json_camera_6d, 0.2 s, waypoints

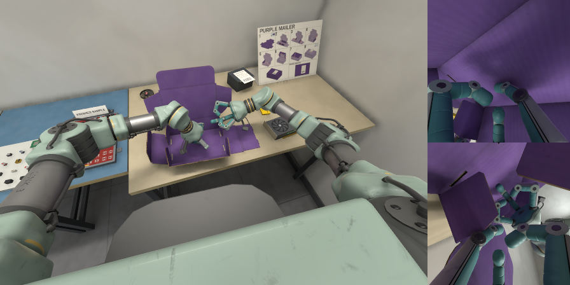R 0 -95 710, -91 36 22, -26 -8 -96, 10, tips 0 1 147, 16 10 109, -17 9 108. L -59 -3 749, 30 38 87, -93 33 18, 10, tips 0 -1 145, 16 -10 108, -17 -10 108. Base. Head -13 55. Camera 629, 0 -57 -82
{"right": {"position": [0.000, -0.095, 0.710], "rotation": [0.332, 0.929, -0.165, -0.259, -0.078, -0.963], "gripper": 0.010, "thumb": [0.000, 0.001, 0.147], "index": [0.016, 0.010, 0.109], "middle": [-0.017, 0.009, 0.108]}, "left": {"position": [-0.059, -0.003, 0.749], "rotation": [0.216, 0.867, -0.450, -0.928, 0.326, 0.182], "gripper": 0.010, "thumb": [0.000, -0.001, 0.145], "index": [0.016, -0.010, 0.108], "middle": [-0.017, -0.010, 0.108]}, "base": [0.000, 0.000, 0.000], "head": [-0.221, 0.964]}

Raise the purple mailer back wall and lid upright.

{"right": {"position": [0.005, -0.073, 0.707], "rotation": [0.373, 0.916, -0.145, -0.152, -0.094, -0.984], "gripper": 0.010, "thumb": [0.000, 0.000, 0.147], "index": [0.017, 0.009, 0.109], "middle": [-0.017, 0.010, 0.109]}, "left": {"position": [-0.062, 0.005, 0.758], "rotation": [0.213, 0.865, -0.454, -0.933, 0.319, 0.169], "gripper": 0.026, "thumb": [0.000, 0.024, 0.155], "index": [0.016, -0.010, 0.108], "middle": [-0.017, -0.010, 0.109]}, "base": [0.000, 0.000, 0.000], "head": [-0.219, 0.963]}
